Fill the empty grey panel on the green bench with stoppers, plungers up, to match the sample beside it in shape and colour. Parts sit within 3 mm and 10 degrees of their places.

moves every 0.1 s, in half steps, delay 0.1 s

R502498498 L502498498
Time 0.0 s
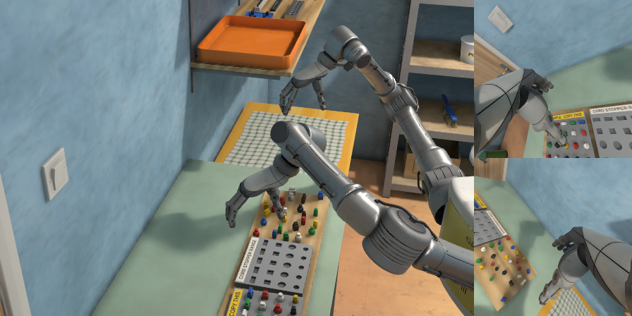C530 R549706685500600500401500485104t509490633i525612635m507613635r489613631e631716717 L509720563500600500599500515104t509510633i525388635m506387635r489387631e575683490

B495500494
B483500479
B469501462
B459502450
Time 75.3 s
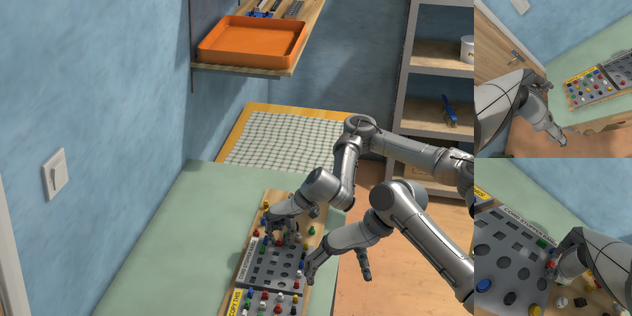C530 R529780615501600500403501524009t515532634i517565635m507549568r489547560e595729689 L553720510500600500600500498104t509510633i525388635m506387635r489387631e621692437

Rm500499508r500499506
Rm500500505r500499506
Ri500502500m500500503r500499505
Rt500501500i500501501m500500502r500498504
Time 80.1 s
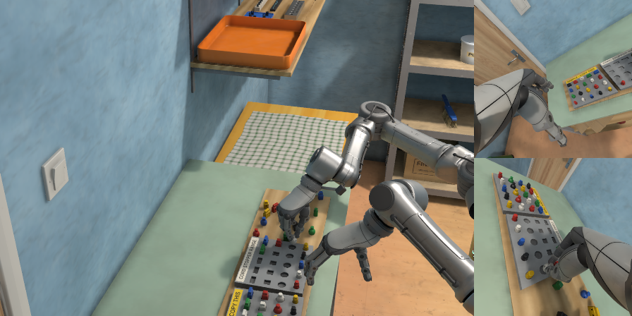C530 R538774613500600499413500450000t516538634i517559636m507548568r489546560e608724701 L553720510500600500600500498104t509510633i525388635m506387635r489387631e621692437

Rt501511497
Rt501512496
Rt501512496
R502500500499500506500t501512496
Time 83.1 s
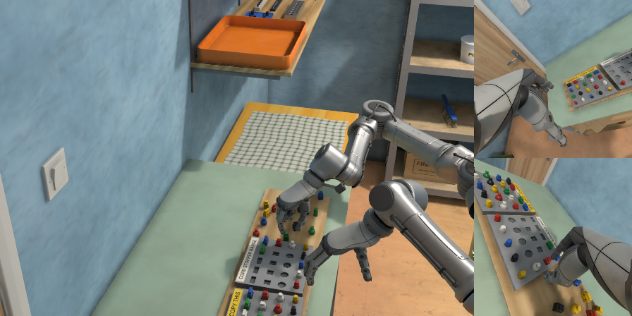C530 R536771620497600499403497475017t515527634i516574636m507547578r489544571e610724703 L553720510500600500600500498104t509510633i525388635m506387635r489387631e621692437

R494522536501536496500e495504495
R496516522503522496500e492512497
R498506510502510498500e492510497
Re494506497
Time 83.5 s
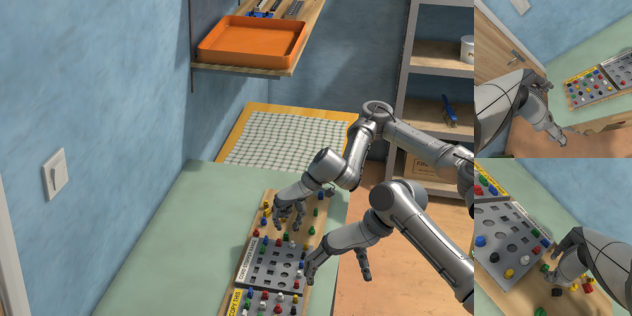C530 R535775627501600499400501498017t515527634i516574636m507547580r489544571e610725703 L553720510500600500600500498104t509510633i525388635m506387635r489387631e621691437

hold
hold
R500522498500498500500t500502500i500497500
R499540496500494500500t501505500i501494500
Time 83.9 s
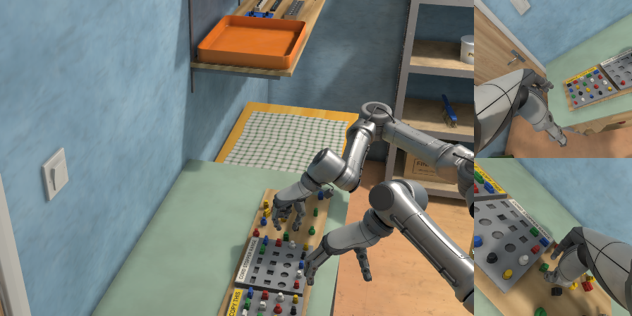C530 R535777627501600500400501498016t515528634i516574636m507547580r489544571e610726703 L553720510500600500600500498104t509510633i525388635m506387635r489387631e621691437

R500534498t501505500i501494500
Rt501505500i501494500
Rt501504500i500494500
Rt501504500i500494500
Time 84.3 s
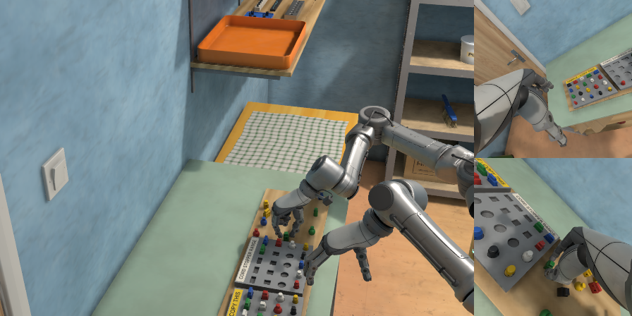C530 R535781626501600500400501496006t516534634i517566636m507547580r489544571e609729703 L553720510500600500600500498104t509510633i525388635m506387635r489387631e621691437

Rt500504500i500494500
R500496500t500502499i500496499
R500490500t500506498i501493497m500500499r500500499
R502480500t501511497i502489496m500500496r500500497
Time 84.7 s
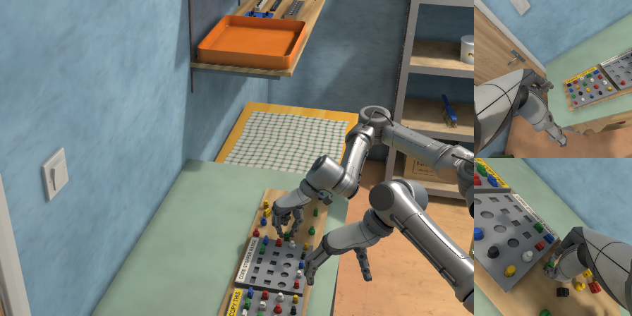C530 R535781626501600500400501496004t516534634i517563636m507547580r489544571e609728703 L553720510500600500600500498104t509510633i525388635m506387635r489387631e621691437

R502458500t501512496i502489496
R500444498t501513496m500500496r500500497e499466496
R496446485500504500500t501512496i502489496m500500497r500500497
R491462466500508500500t501512497m500500497r500500497
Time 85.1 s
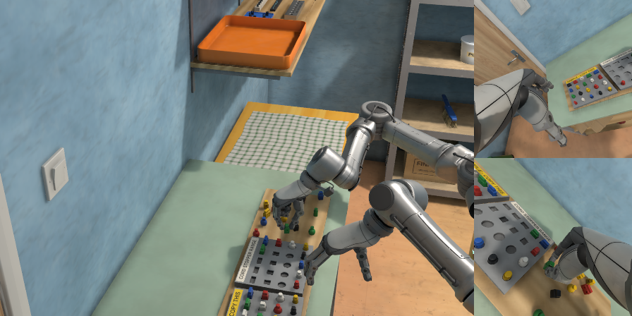C530 R534771625501600499400500497003t516536634i517563636m507547575r489544567e609723702 L553720510500600500600500498104t509510633i525388635m506387635r489387631e621692437

R479480432500516500500t501511497m500500497r500500497
R467494403500524500500t501511497m500500497r500501497
R462502388500530500500t501512497m500500497r500501497e404508391
R464506389502528500500t501512497m500500497r500501497
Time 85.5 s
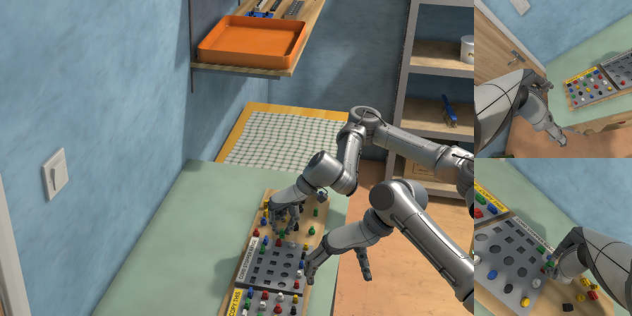C530 R528769608501600499401501513003t516536634i518563635m507547571r489545563e593724686 L552720510500600500600500498104t509510633i525388635m506387635r489387631e621692437

R475508415502522502500t501512497m500500497
R486510447500514502500t501512496m500501498r500501498
R495522479t501511496m500501498
R499534494t501511496r500501499
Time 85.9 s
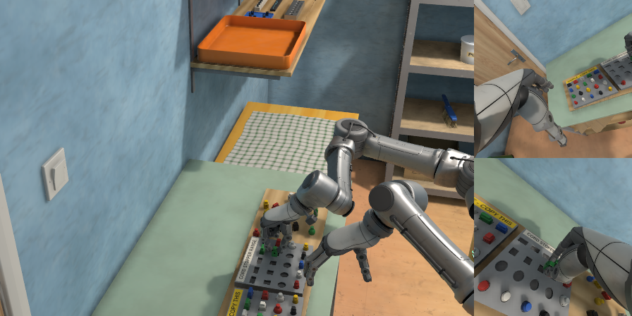C530 R524772595501600499403501524003t516536634i518563635m507548568r489546560e584726672 L553720510500600500600500498104t509510633i525388635m506387635r489387631e621692437

R500528500t501511497
hold
hold
hold
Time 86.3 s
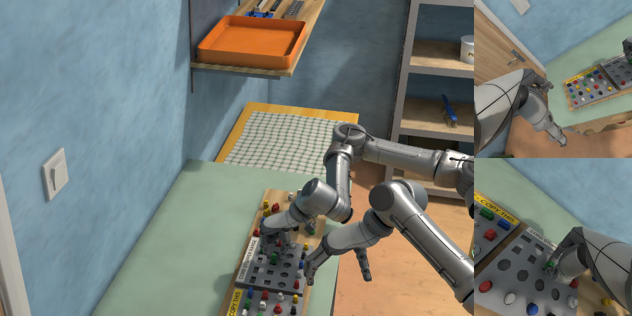C530 R524776594501600499403501524004t516536634i518563635m507548567r489546560e584728672 L553720510500600500600500498104t509510633i525388635m506387635r489387631e621692437

R502498502500502500500
R501502506495510495500
R499506508488518488500
R499510506488516488500
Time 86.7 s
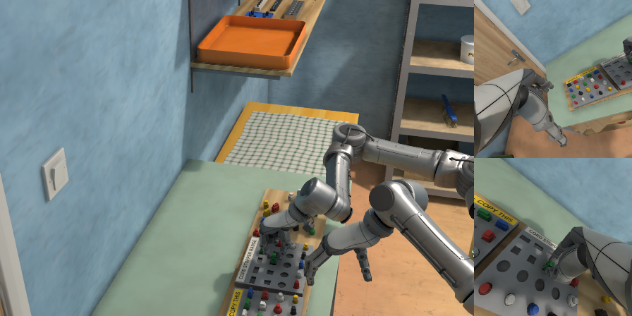C530 R523777595504600495405506530004t516536634i518563635m507548567r489546560e584729672 L553720510500600500600500498104t509510633i525388635m506387635r489387631e621692437

R499510504495508493500
R502510500
R502512500
R502512502500500500500
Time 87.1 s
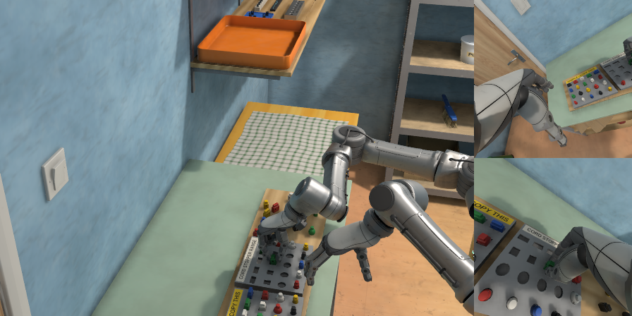C530 R523779595507599493406509534003t516536634i518563635m507548567r489546560e584730671 L553720510500600500600500498104t509510633i525388635m506387635r489387631e621692437

hold
R504506501
hold
hold
R504500501
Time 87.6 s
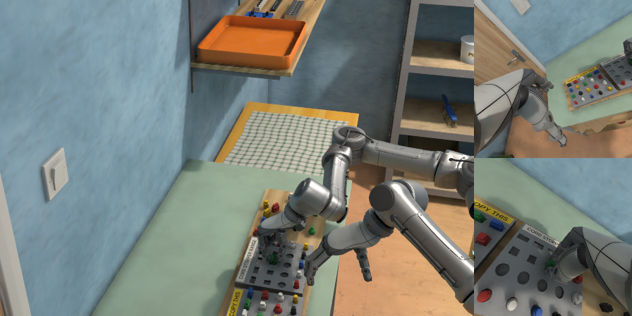C530 R523779595507599492406509534003t516536634i517564635m507548567r489546560e584730672 L553720510500600500600500498104t509510633i525388635m506387635r489387631e621692437

R504496501e499492496
R504494501
hold
hold
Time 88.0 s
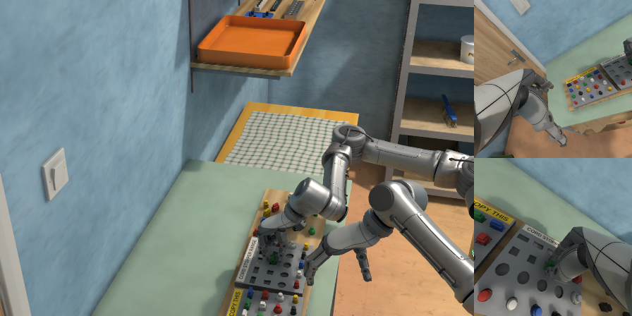C530 R523778595507599492406510534004t516536634i518563635m507548567r489546560e584729672 L553720510500600500600500498104t509510633i525388635m506387635r489387631e621692437

hold
R502498502497500504500
R502496502494498511500
R504496503493496515500
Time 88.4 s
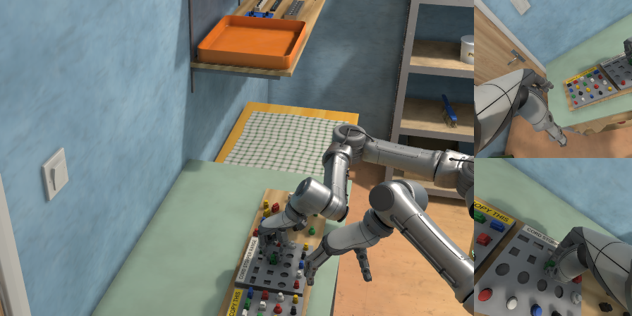C530 R523778595504599491406507533004t516536634i518563635m507548567r489546560e585730673 L553720510500600500600500498104t509510633i525388635m506387635r489387631e621692437

R504502503494496511500
R504510501
R502510500
R502510500
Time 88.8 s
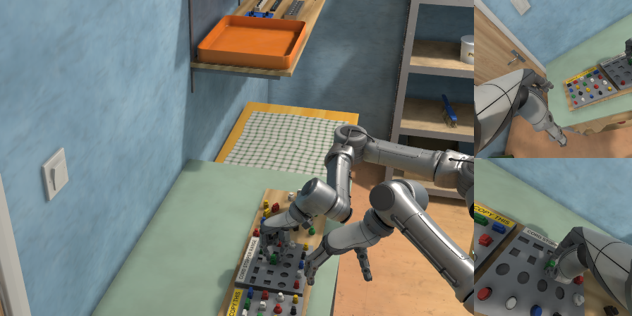C530 R523779595499599488405503531004t516536634i518563635m507548567r489546560e586732675 L553720510500600500600500498104t509510633i525388635m506387635r489387631e621692437

hold
hold
R500500500
hold
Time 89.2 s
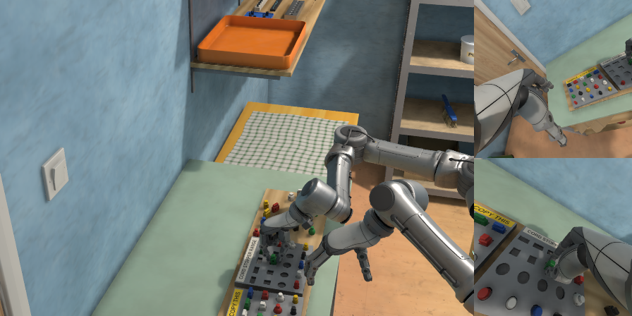C530 R523779595499599488405503531004t516536634i518563635m507548567r489546560e586732675 L553720510500600500600500498104t509510633i525388635m506387635r489387631e621692437

R502500500
hold
hold
hold
R502496500
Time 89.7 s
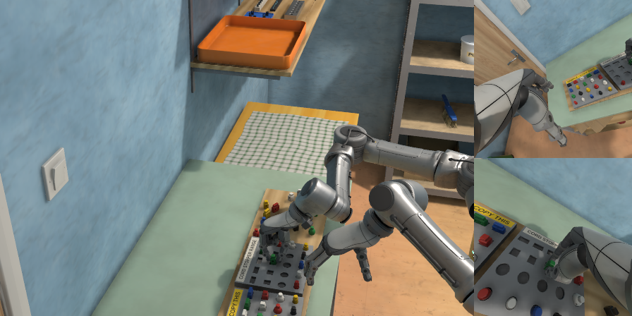C530 R523779595499599488405503531004t516536634i518563635m507548567r489546560e586732675 L553720510500600500600500498104t509510633i525388635m506387635r489387631e621692437

R502492500
hold
hold
hold
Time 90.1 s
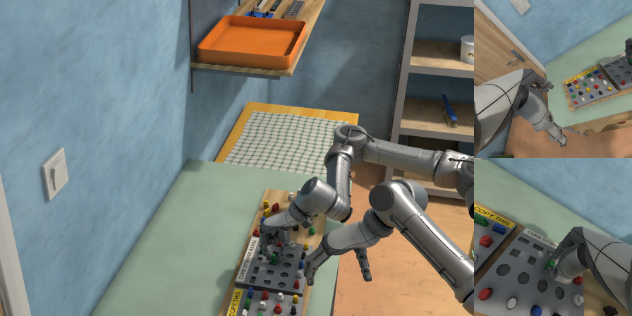C530 R523778595499599488405503531004t516536634i518563635m507548567r489546560e586731675 L553720510500600500600500498104t509510633i525388635m506387635r489387631e621692437

R502498502502498502500
R502500502505496507500
R502502502505494509500
R502506500
R500510502
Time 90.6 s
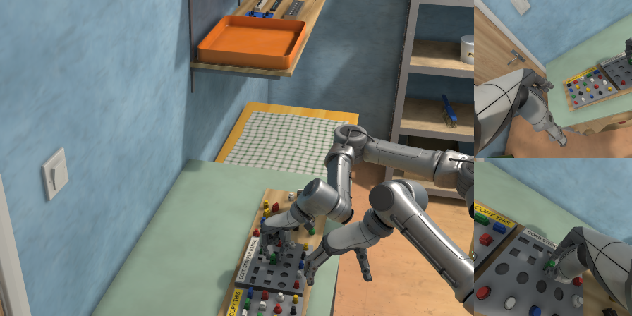C530 R523778595496599491404498528004t516536634i518563635m507548567r489546560e586732676 L553720510500600500600500498104t509510633i525388635m506387635r489387631e621692437

R500510502t502512496i501490497
hold
hold
hold
